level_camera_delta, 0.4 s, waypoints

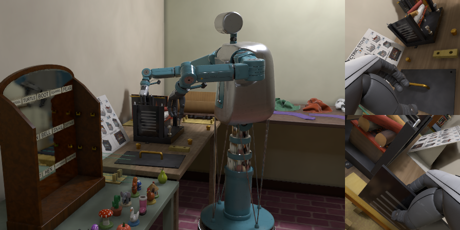R -184 515 2571, 2 100 6, -28 6 -96, 0, tips 16 39 124, 23 53 125, 7 53 125. L 20 391 1741, 0 100 0, 57 0 -82, 34, tips 15 -22 124, 24 -71 125, 6 -71 125. Base. Camera 644, 0 22 98, 100 0 0

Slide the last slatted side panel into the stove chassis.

R503450497500500500500t502516494i499494498m499491496 L500500500500500500499t500500500i500500500m500500500
